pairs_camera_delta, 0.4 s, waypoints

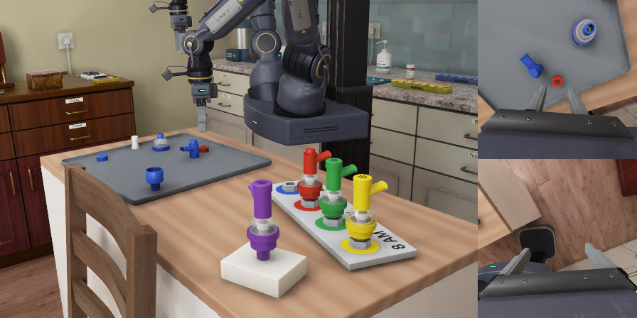R -211 -398 1890, 3 95 30, -25 -29 93, 110. L -101 -93 1439, 3 95 30, -13 -30 95, 43. Base. Camera 421, -3 -95 -30

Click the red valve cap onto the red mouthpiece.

R: position x=+0 y=+0 z=+0 | L: position x=+2 y=+59 z=+18 | base forward=+0 left=+0 turn_left=+0.0
